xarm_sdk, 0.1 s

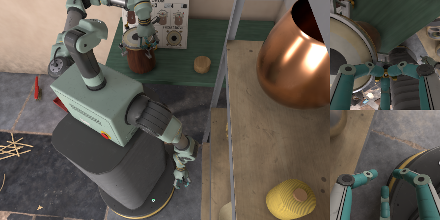R 88 -314 333, -34 -25 -91, -28 95 -15, 36, tips 0 -26 146, 22 13 147, -22 13 147. L 475 130 987, 0 0 -100, 32 -95 0, 10, tips 0 14 130, 10 -5 130, -12 -6 132. Base. Camera -249 -478 1839, 43 31 -85, 53 -85 -4
right.set_servo_cartesian([87.6, -314.4, 332.9, -170.5, -22.9, -167.2])
right.set_gripper_position(213)
right.move_thumb(0.0, -25.7, 146.4)
right.move_index(22.3, 12.9, 146.7)
right.move_middle(-22.5, 12.9, 146.7)
left.set_servo_cartesian([475.3, 129.5, 986.9, 180.0, 0.0, 18.7])
left.set_gripper_position(61)
left.move_thumb(0.0, 14.4, 130.5)
left.move_index(10.1, -5.0, 130.5)
left.move_middle(-12.1, -6.4, 131.6)
base.move(0.0, 0.0, 0.0)

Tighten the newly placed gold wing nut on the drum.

right.set_servo_cartesian([87.6, -314.4, 332.9, -170.5, -22.8, -167.2])
right.set_gripper_position(214)
right.move_thumb(0.0, -25.7, 147.0)
right.move_index(23.0, 13.0, 146.6)
right.move_middle(-22.0, 13.0, 146.6)
left.set_servo_cartesian([475.5, 128.7, 988.6, 180.0, 0.0, 14.9])
left.set_gripper_position(0)
left.move_thumb(0.0, 6.7, 125.4)
left.move_index(-0.8, 0.1, 121.4)
left.move_middle(3.0, 0.6, 120.5)
base.move(0.0, -0.1, 0.0)
